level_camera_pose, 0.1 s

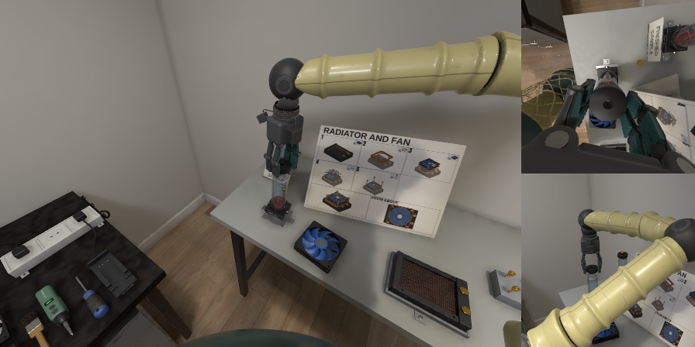R 61 361 476, 0 100 -1, 82 0 57, 53. Base. Camera 588, 0 64 77, 100 0 0
R515590369500600499582500557053 B500500500

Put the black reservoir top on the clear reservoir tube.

R515591369500600499583500556043
